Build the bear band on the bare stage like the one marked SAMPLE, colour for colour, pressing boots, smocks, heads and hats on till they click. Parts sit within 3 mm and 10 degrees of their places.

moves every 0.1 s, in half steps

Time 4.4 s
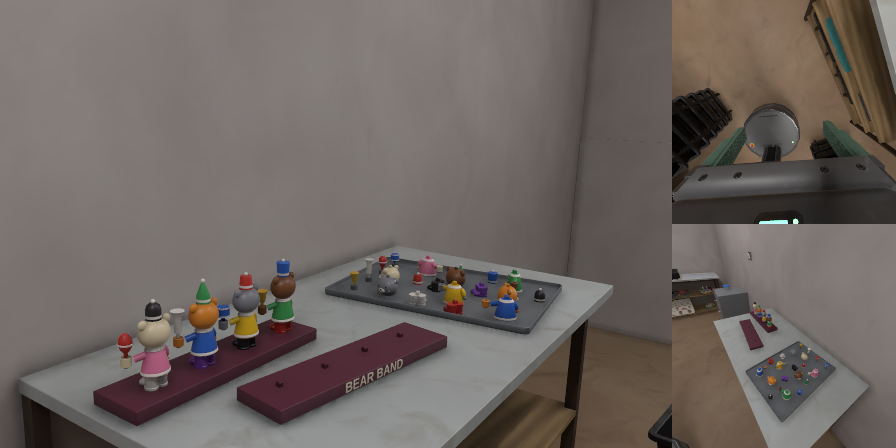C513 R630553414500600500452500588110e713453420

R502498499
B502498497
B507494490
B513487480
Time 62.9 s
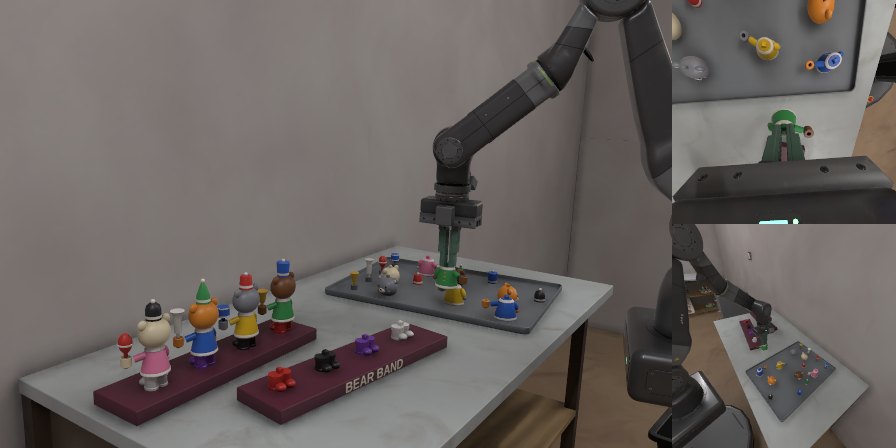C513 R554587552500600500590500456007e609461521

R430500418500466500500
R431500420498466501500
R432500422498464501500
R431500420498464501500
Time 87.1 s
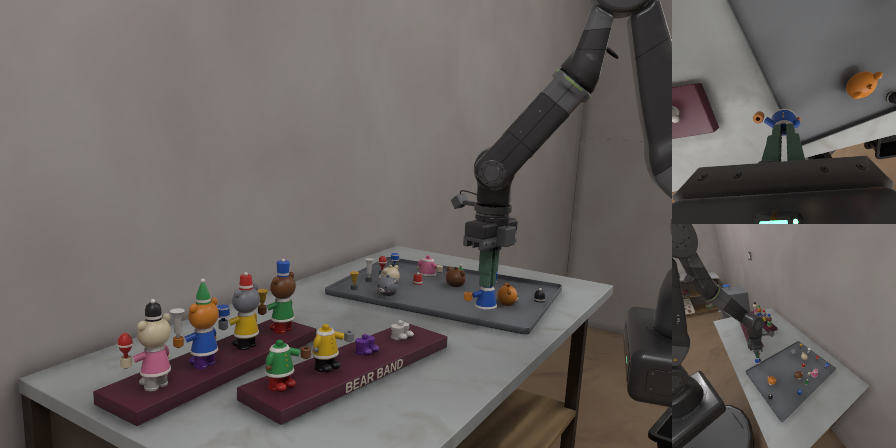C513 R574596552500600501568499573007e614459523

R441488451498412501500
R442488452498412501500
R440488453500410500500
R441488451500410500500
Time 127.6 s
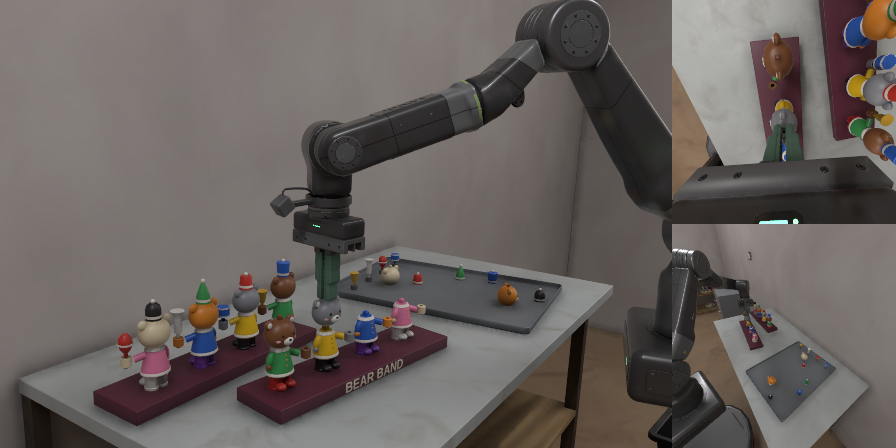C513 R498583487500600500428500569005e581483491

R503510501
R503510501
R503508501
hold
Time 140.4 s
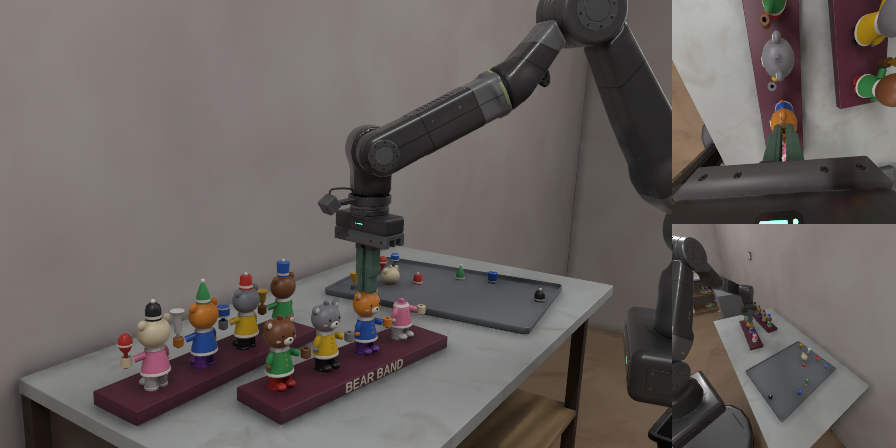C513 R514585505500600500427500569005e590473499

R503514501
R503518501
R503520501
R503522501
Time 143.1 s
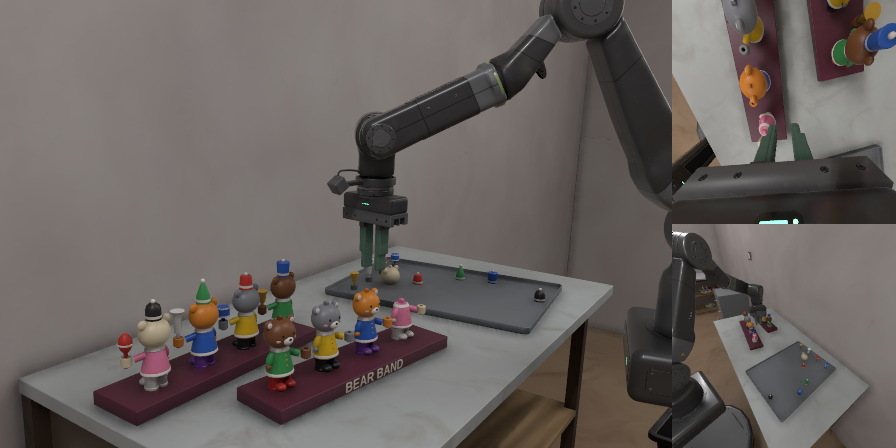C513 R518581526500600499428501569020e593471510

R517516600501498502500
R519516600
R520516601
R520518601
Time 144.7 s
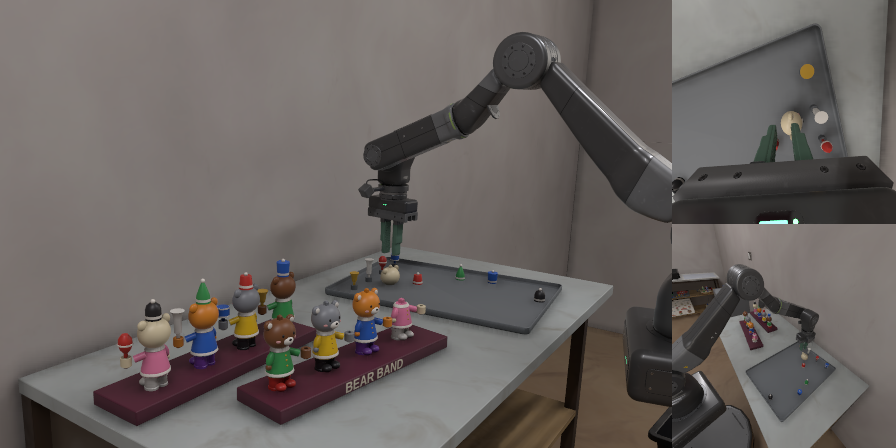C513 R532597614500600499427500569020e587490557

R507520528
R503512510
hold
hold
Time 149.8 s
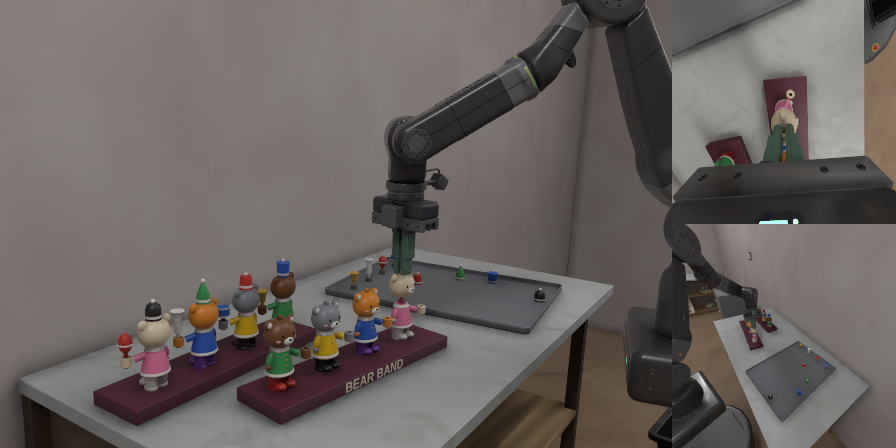C513 R530582521500600500572500431005e601465508

hold
hold
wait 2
R504498503
hold
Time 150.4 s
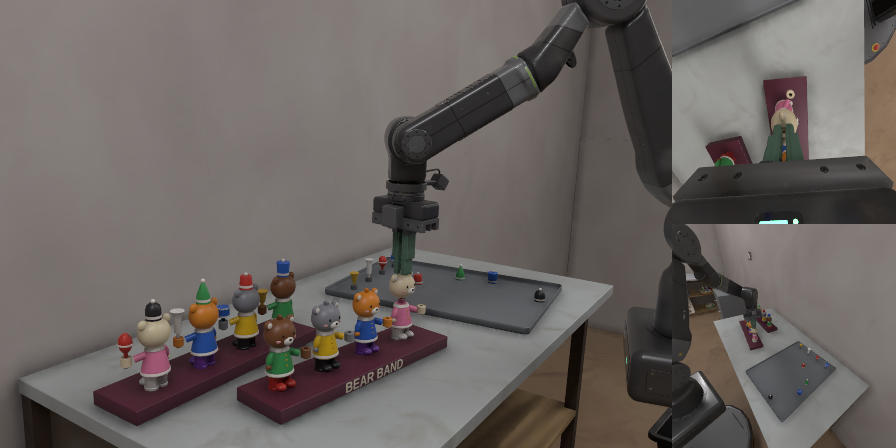C513 R530582522500600500572500431005e601465508

R504498503
hold
hold
hold
R500502500
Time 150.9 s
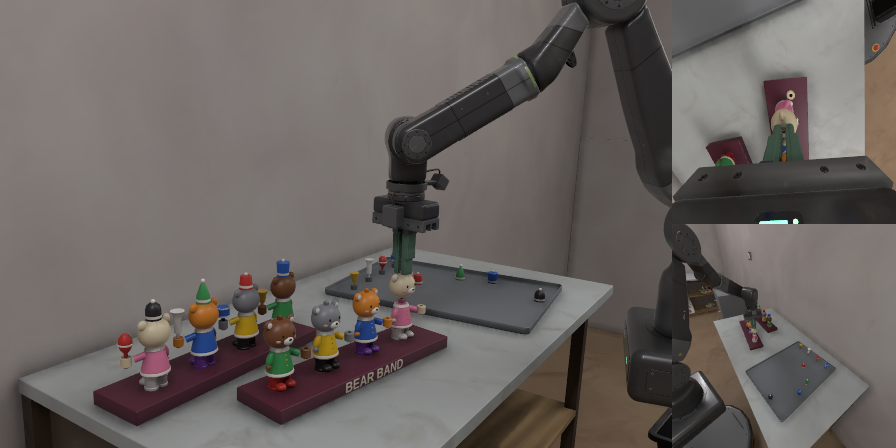C513 R530582522500600500572500431005e601465508

R500506500
R502508499
R503510501
R503510501
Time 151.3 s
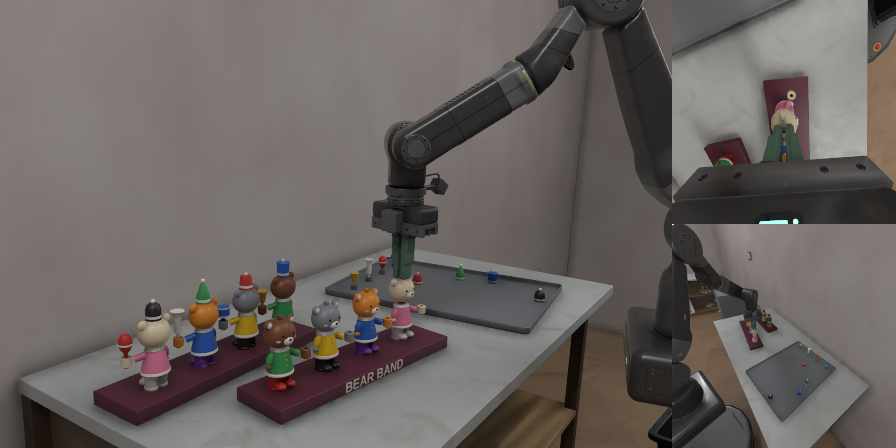C513 R530585522500600500572500431005e600466508

R503508501
R502504499
hold
hold
R503508501
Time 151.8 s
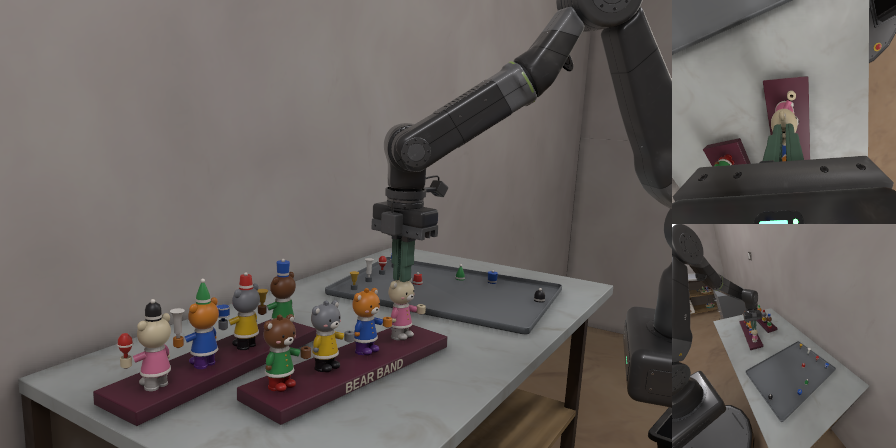C513 R530585522500600500572500431005e599466508

R503514501
R503518501
R501520502
R501522502
hold
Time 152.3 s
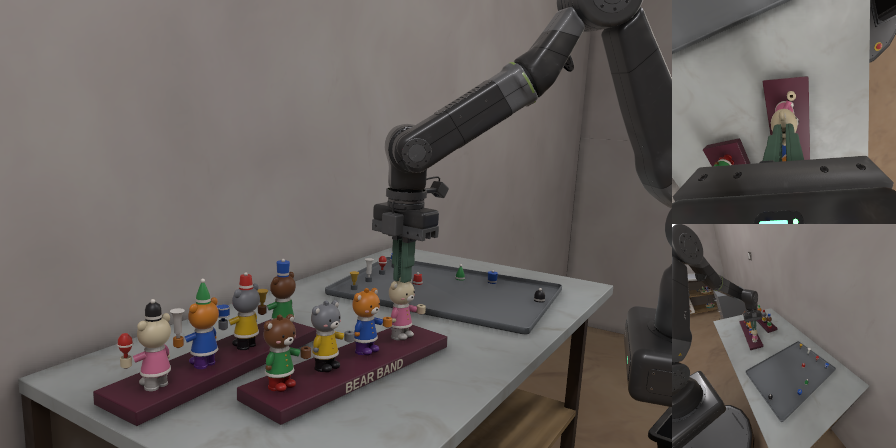C513 R530586522500600500572500431005e598467508

hold
R501510502500500500500
R503500501
R501496502
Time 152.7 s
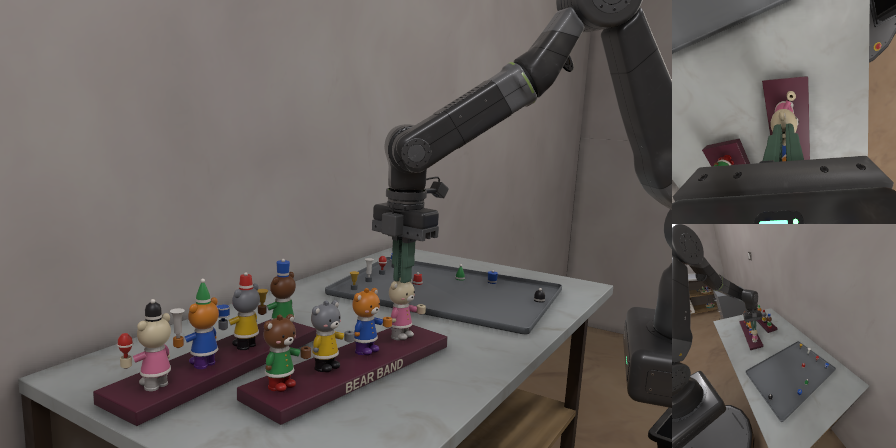C513 R530586522500600500572500431005e599466508

R500494500
hold
hold
R501494502500500500515
hold
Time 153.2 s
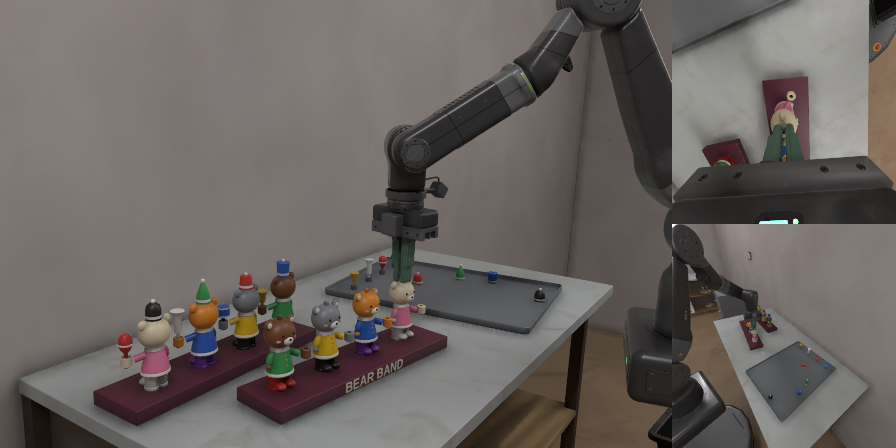C513 R530586522501600500572500431005e599466508

hold
hold
hold
hold
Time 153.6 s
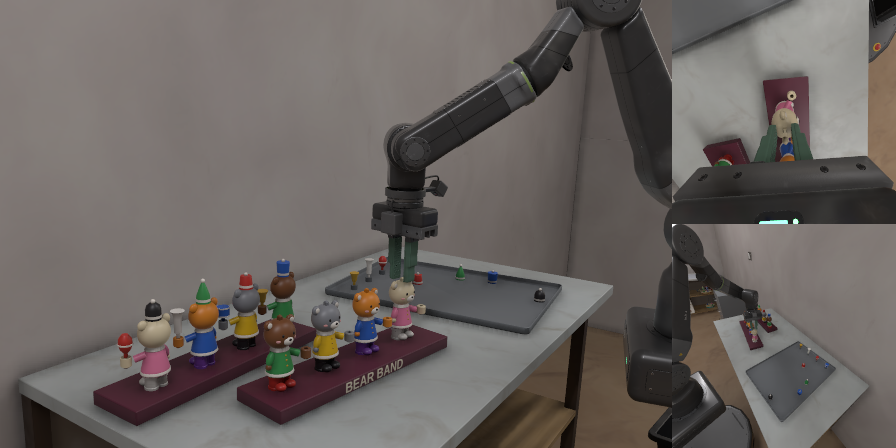C513 R530585522500600500572500431020e599466508

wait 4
R504500498
hold
hold
hold
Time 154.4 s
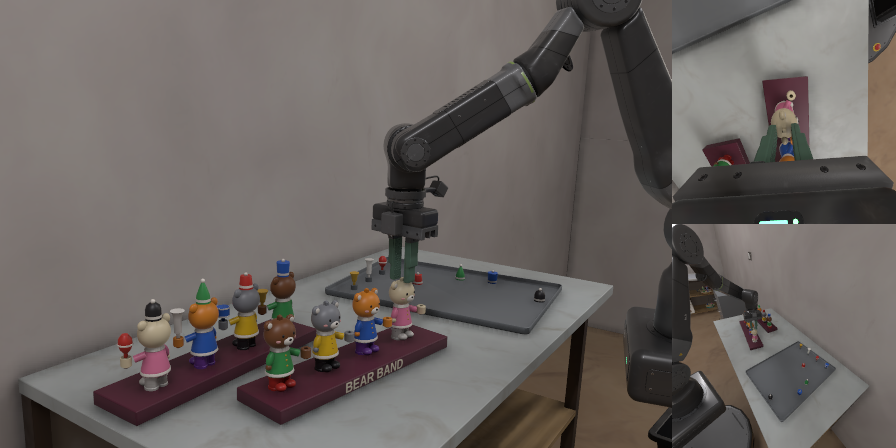C513 R530585522500600500572500431020e599466508

R503480505500498500500
R499464516500494500500
R491474546501488502500
R484494578500482500513
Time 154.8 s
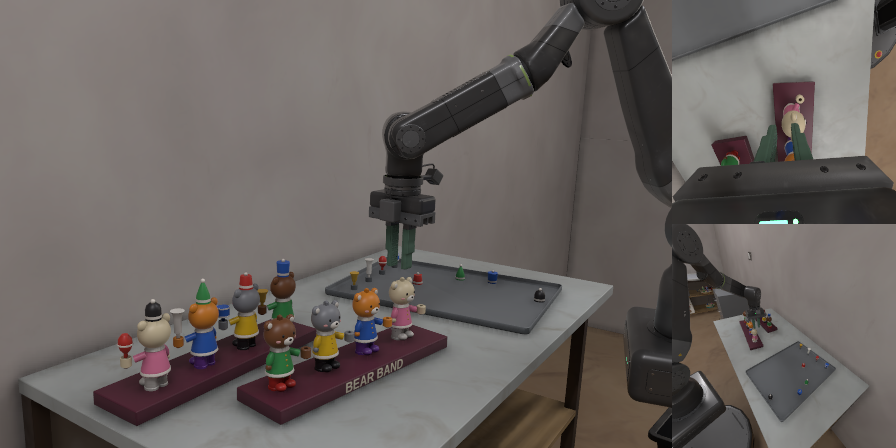C513 R529581529500600500577500436020e600465510

R480510594500476500500
R480520596500474500500
R479524594500472500500
R479524594500470500500
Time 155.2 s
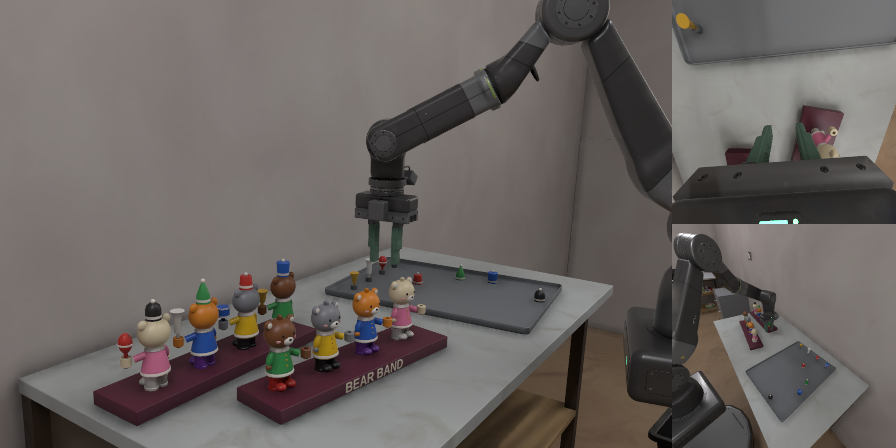C513 R523585550500600500589499454033e593471520

R480524594501470502500
R480524594501470502500
R479524594500470500500
R478524593500470500500
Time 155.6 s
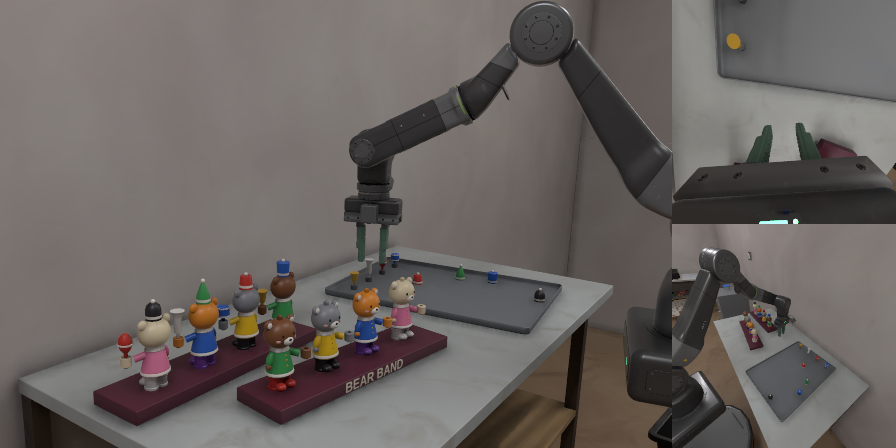C513 R518591571500600499597499475033e586479531

R480524592501470502500
R480524592503470501500
R479524594502472499500
R480524592500474500500
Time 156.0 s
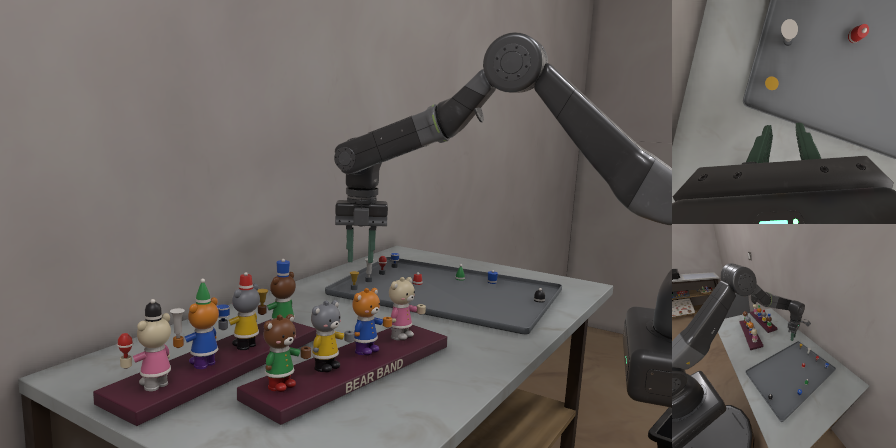C513 R513596592501600500600499497033e579491543

R482526584501478502500
R484528572501482502500
R489526547501486502500
R494522525501492502500
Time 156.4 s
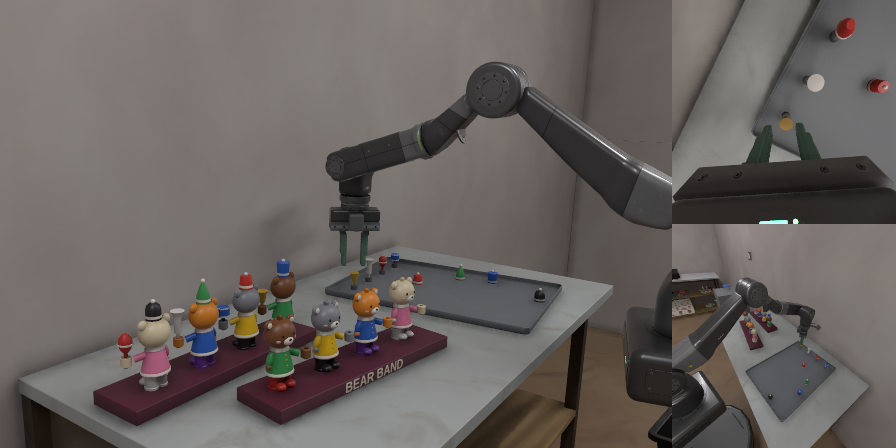C513 R510603606500600500599500510033e575502553

R499510507
hold
hold
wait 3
R499498498
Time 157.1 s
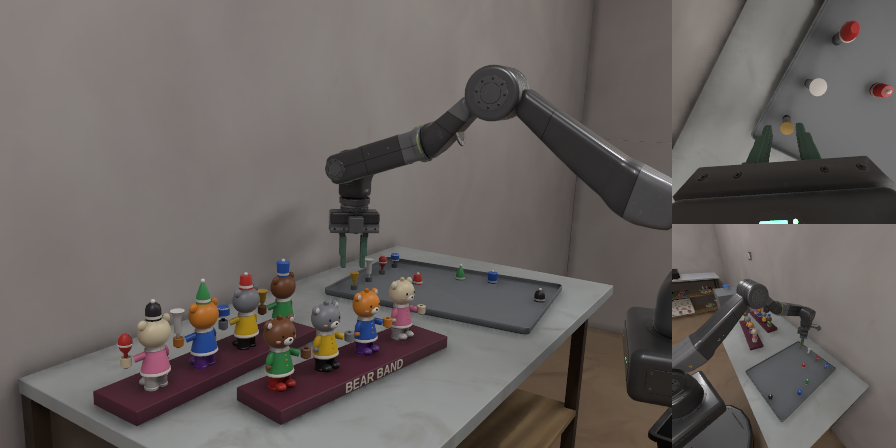C513 R510604607500600500599500511033e574503554

hold
hold
hold
R505502496
R508504494
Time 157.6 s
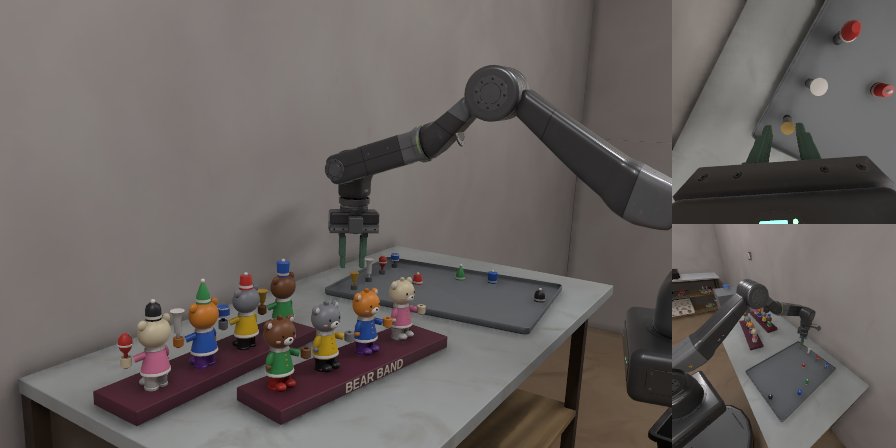C513 R510604606500600500599500511033e574503554

R508508494
R506510495
R505518496
R504520498
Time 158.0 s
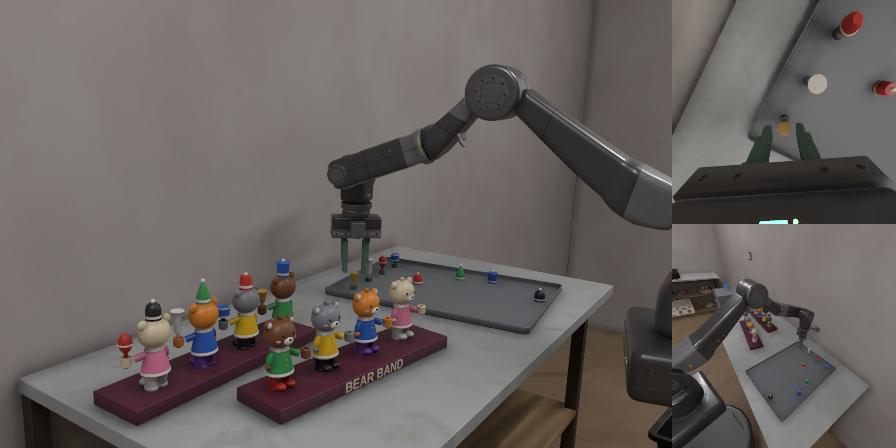C513 R511607605500600500599500511033e574504554

R502516499
R502510499
hold
hold
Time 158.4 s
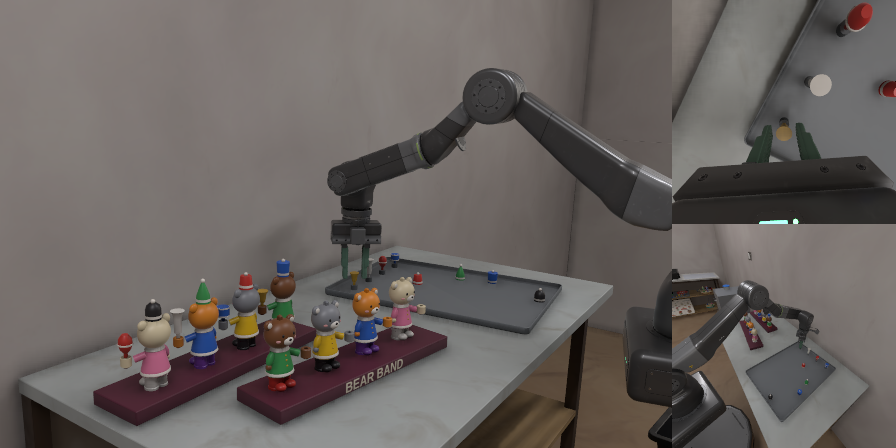C513 R511610605500600500599500511033e574505554

R502498499500500500485
hold
hold
hold
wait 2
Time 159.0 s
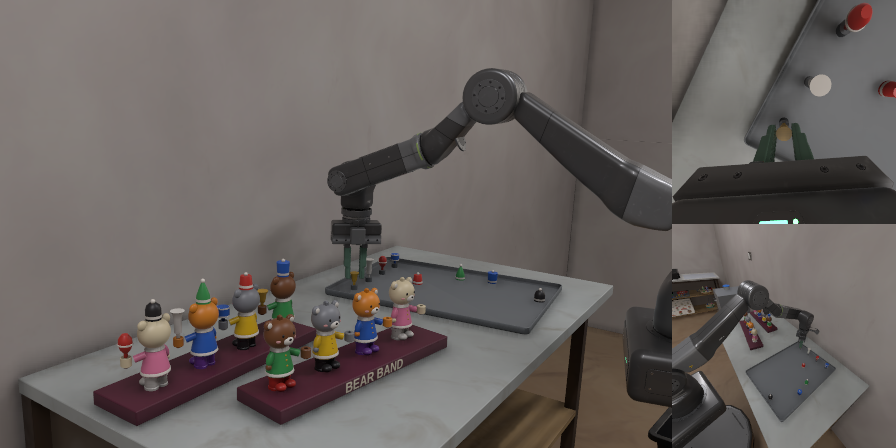C513 R511610606500600500599500511021e574505554

R501478497
R499456494500498500500
R497438475500486500500
R494432450500474500500
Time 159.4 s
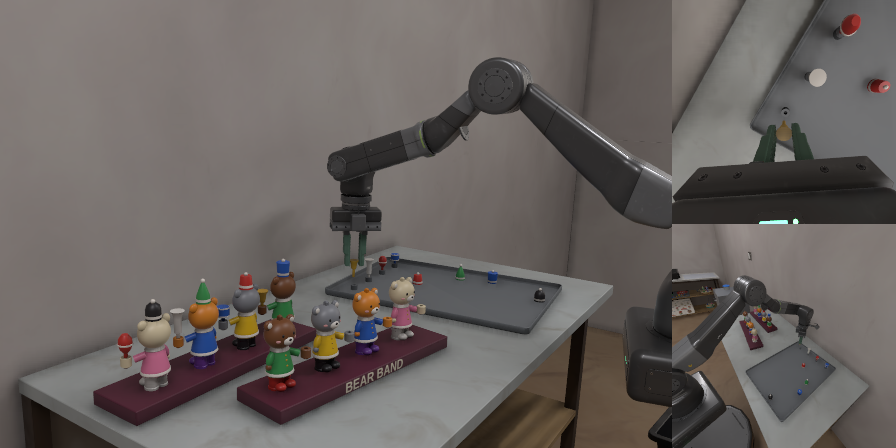C513 R510600602499600500598501518021e575500552

R491440426502468499500
R489452412502468499500
R486460407499468498500
R486462407497466499500
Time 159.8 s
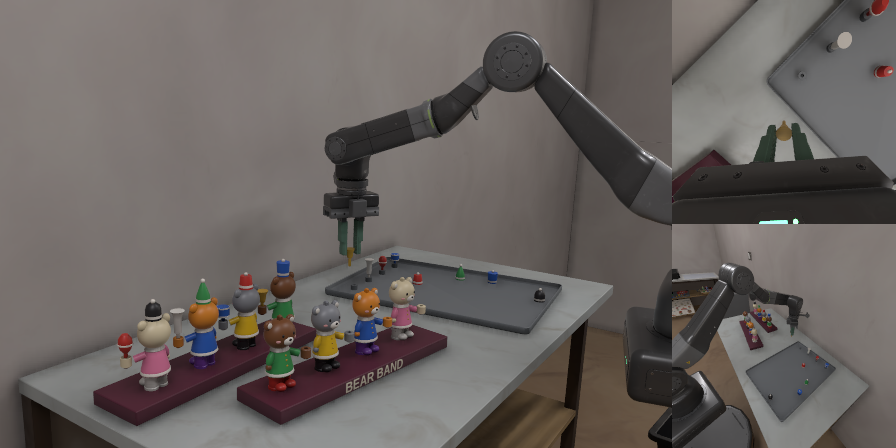C513 R507589583500600500591500542021e578490540

R486464405498466501500
R487462404500466500500
R488464406500466500500
R486464407500468500500
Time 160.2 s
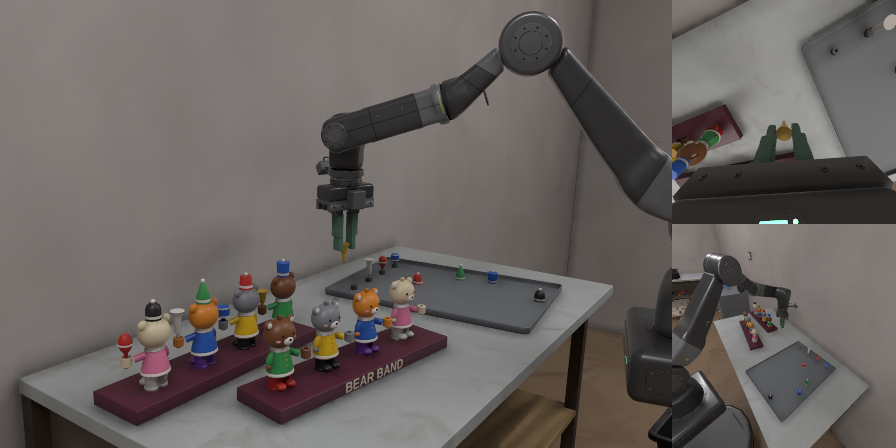C513 R504582562500600500577500564021e580484529

R486464407500468500500
R488462406500466500500
R489462408498466501500
R487464409497466499500
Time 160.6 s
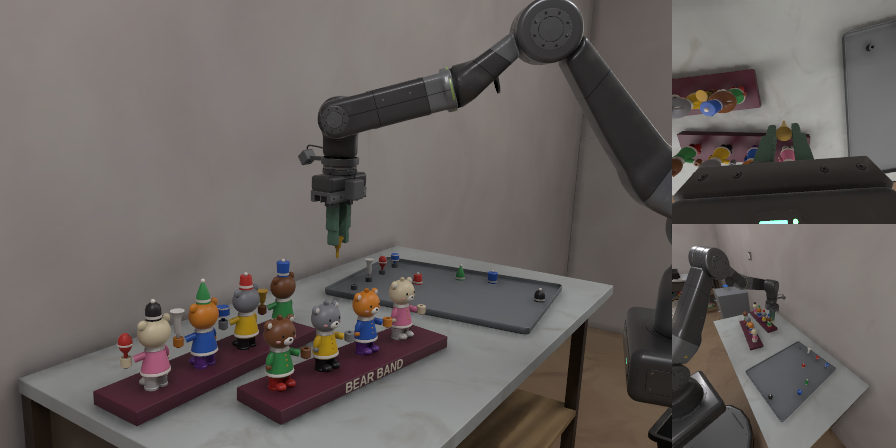C513 R501574541500600500557500582021e583479518

R486466407500466500500
R487466404500466500500
R487468404500468500500
R486474407498468501500
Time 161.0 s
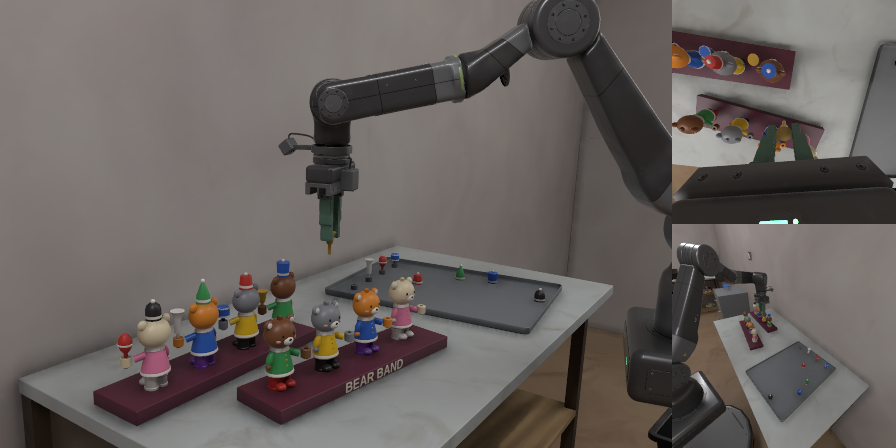C513 R497567519500600501534499594021e584478508

R486478405498466501500
R487482404500466500500
R488490401500466500500
R488500401500466500500
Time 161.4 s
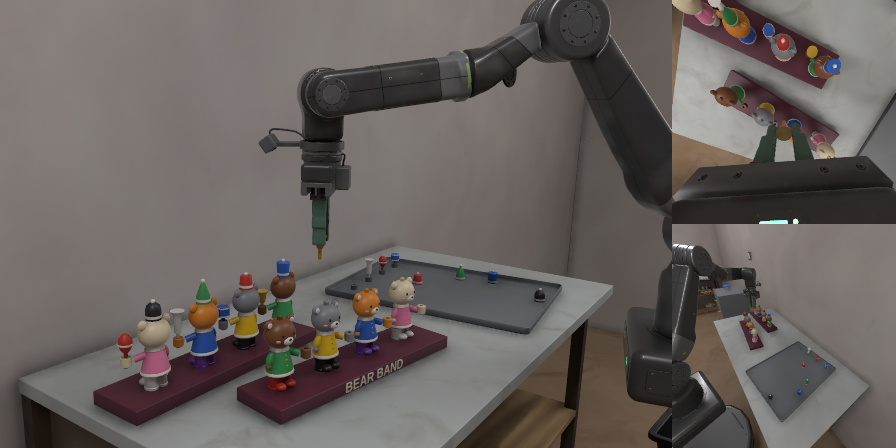C513 R494564497500600501508499600021e584479498

R487514404498468501500
R488530410498468501500
R490552423500466500500
R492568437500466500500
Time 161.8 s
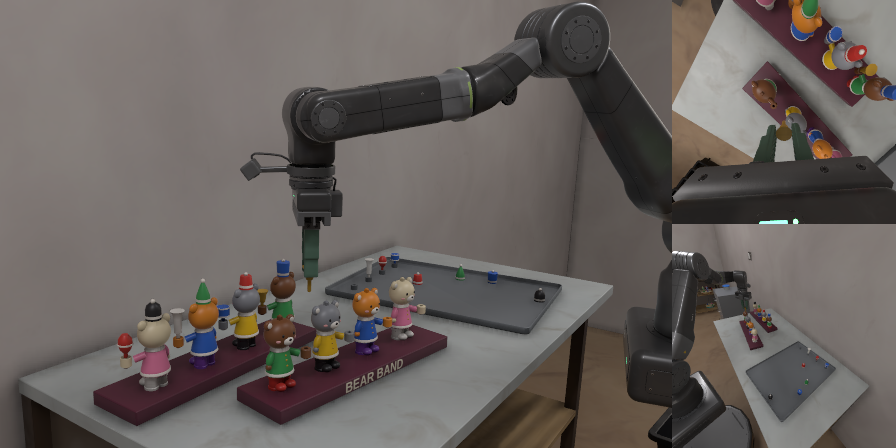C513 R491573478500600501483499598021e580485488

R496576460498470501500
R499574479498474501500
R501558493498480501500
R501536497500486500500
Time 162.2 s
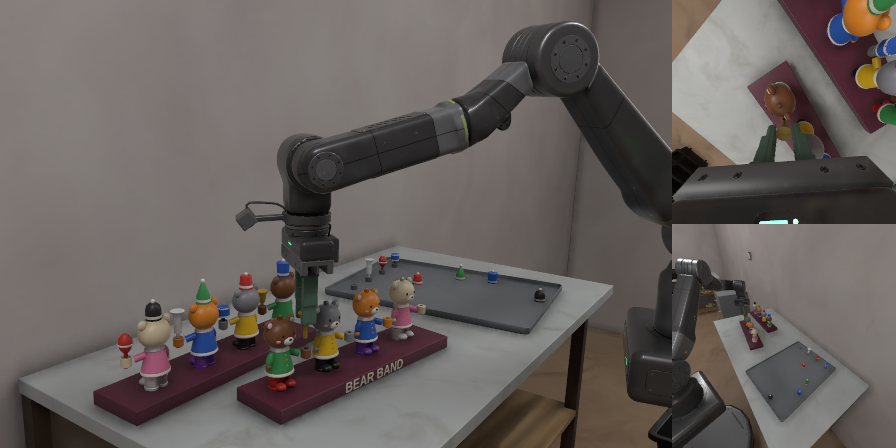C513 R490588474500600500465500594021e575492484

R502514499
hold
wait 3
R504498503
R504498505
